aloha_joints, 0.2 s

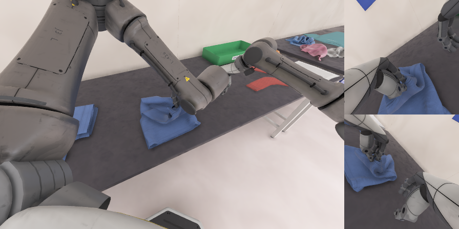R joints 76 37 -55 90 89 -68 -10, 690 6 113, -1 0 -100, 26 97 0, 44, tips 14 21 134, 25 80 135, 7 81 135, -11 81 131. L joints 112 43 -108 132 79 -97 161, 553 135 103, 9 12 -99, -58 -80 -15, 0, tips 18 -46 133, 24 -60 136, 5 -58 135, -11 -53 132. Torso joints 586. Base. Head 20 46. Camera 132 27 485, 65 24 -72, 34 -94 0
[1.958, 0.758, -1.885, 2.304, 1.381, -1.698, 2.812, 0.00, 0.018, -0.046, 0.133, 0.024, -0.060, 0.136, 0.005, -0.058, 0.135, -0.011, -0.053, 0.132, 1.320, 0.645, -0.954, 1.579, 1.561, -1.179, -0.176, 0.42, 0.014, 0.021, 0.134, 0.025, 0.080, 0.135, 0.007, 0.081, 0.135, -0.011, 0.081, 0.131, 0.586, 0.000, 0.000, 0.000, 0.350, 0.800]

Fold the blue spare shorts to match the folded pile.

[1.979, 0.855, -1.875, 2.282, 1.384, -1.668, 2.690, 0.00, 0.023, -0.083, 0.111, 0.021, -0.035, 0.124, 0.006, -0.046, 0.128, -0.011, -0.053, 0.132, 1.320, 0.645, -0.954, 1.579, 1.560, -1.178, -0.176, 0.42, 0.013, 0.020, 0.134, 0.025, 0.081, 0.135, 0.007, 0.081, 0.135, -0.011, 0.081, 0.131, 0.586, 0.000, 0.000, 0.000, 0.349, 0.799]
